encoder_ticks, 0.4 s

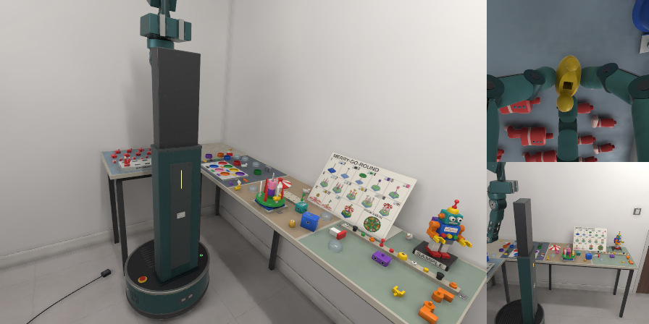R joints 25 17 67 -10 -52 -158, 474 -188 851, -5 10 -99, -74 67 11, 22, tips 0 -20 151, 17 10 151, -16 9 151. Torso joints 831. Base. Camera -1253 492 1391, 73 -61 -32, -62 -78 9
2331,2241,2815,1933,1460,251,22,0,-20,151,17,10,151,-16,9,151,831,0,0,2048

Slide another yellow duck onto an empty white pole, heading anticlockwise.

2441,2242,2980,1973,1304,178,7,0,-12,148,8,3,147,-8,4,147,831,0,0,2048
